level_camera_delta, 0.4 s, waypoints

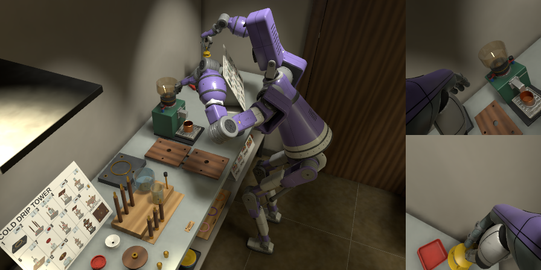R 32 1029 2130, 0 100 0, -88 0 48, 2, tips 15 38 124, 24 54 125, 6 55 125, -11 43 56. L -48 929 1415, 0 100 0, 85 0 -53, 96, tips 15 24 116, 21 -118 117, 4 -119 118, -12 -119 114. Base. Camera 1313, 0 64 77, 100 -1 0

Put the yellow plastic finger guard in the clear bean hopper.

R500500500500500500498t500514495i498493497m500492496r500500500 L500500500t500500500i500500500m500500500r500500500 B488555500
